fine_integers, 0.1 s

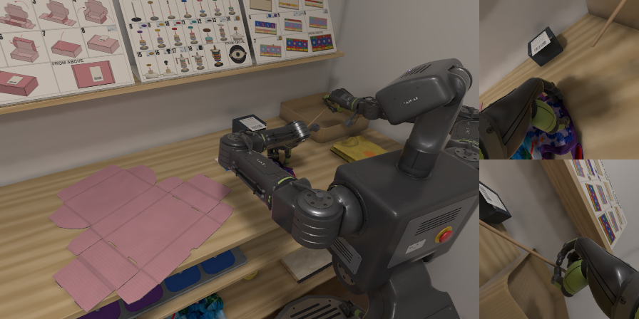R 666 -317 919, 74 -13 -66, 64 43 64, 0, tips 20 36 107, 21 52 108, 7 45 63, -10 42 56, -22 42 51. L 553 -27 770, 1 -7 -100, -99 -17 0, 40, tips 15 -19 124, 24 -75 125, 6 -75 125, -10 -40 66, -22 -39 59. Base. Camera -291 546 1466, 75 -34 -57, -40 -91 2
66573,-31683,91857,12986,19317,4340,0,1969,3637,10664,2131,5190,10794,653,4465,6267,-995,4245,5604,-2190,4150,5085,55329,-2682,76964,23613,-19992,880,4025,1516,-1937,12418,2361,-7465,12524,615,-7459,12523,-981,-4034,6613,-2171,-3893,5939,0,0,0

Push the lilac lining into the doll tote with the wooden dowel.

66567,-31677,91886,12988,19316,4347,2,2164,4482,10245,2077,4429,10265,655,4469,6262,-1007,4268,5598,-2154,4151,5075,55717,-3097,76527,23629,-19995,940,3996,1492,-1861,12462,2362,-7447,12521,614,-7443,12518,-982,-4038,6616,-2152,-3886,5941,3,0,0
